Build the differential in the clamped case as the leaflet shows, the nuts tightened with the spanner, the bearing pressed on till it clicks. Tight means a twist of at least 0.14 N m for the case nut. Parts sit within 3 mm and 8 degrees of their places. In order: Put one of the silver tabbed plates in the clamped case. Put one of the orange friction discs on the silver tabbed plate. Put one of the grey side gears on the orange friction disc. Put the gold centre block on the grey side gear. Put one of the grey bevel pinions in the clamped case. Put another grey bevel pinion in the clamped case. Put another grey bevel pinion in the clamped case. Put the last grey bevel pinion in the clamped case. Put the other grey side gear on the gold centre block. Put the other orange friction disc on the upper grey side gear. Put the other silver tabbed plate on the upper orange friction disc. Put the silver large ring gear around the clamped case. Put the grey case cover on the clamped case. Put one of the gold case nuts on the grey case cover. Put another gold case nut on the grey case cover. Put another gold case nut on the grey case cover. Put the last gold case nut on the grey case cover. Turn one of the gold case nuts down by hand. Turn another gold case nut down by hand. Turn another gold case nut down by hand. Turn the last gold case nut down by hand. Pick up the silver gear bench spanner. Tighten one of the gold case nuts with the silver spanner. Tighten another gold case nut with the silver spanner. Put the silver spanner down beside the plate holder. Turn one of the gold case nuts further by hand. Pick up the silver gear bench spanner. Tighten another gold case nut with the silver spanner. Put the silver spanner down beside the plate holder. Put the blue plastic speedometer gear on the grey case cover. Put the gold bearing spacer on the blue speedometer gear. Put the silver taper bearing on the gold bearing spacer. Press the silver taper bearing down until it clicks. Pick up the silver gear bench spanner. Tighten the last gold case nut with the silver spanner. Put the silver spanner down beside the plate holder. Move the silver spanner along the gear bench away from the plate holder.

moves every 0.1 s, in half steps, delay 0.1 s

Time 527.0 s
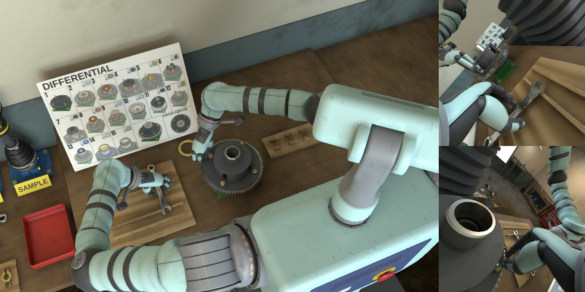C558 R484768410500600500443500418000t510534603i513548606m505537563e562709408 L448786392504600505406506468026t512480605i517442605m504442605e428721316

R527496533
R525498537t504491504
R520500531t505490504
R499500517t502497501
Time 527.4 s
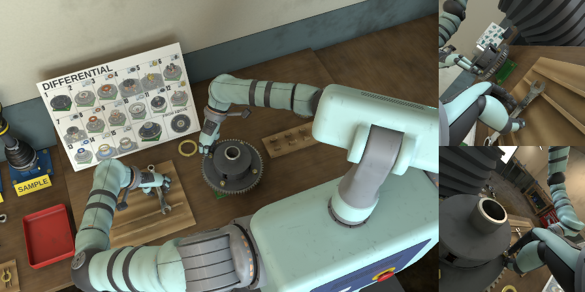C558 R488768417500600499443499418004t512530605i512554607m505537563e564708409 L449786392504600505406506468026t512480605i517442605m504442605e428721316

R480498496t500501500i501492498
R474496462t500502499i501497499
R479496441
R501496462i500501500
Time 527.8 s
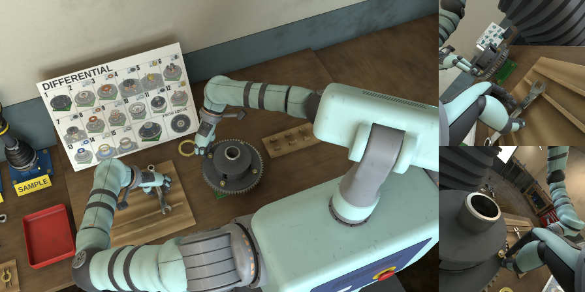C558 R483768411500600500443500418000t512530605i514547605m505537563e560708407 L449786392504600505405506468026t512480605i517442605m504442605e428721316

R521496497
R528498523
R527498533
R525498537t504490503
